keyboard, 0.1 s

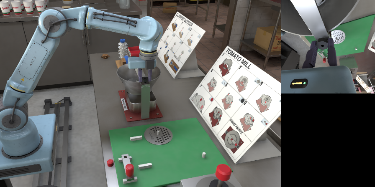R 31 466 864, 0 100 0, 99 0 13, 25. Base. Camera 660, 0 53 85, 100 0 0

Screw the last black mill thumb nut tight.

> s3 e12 x10
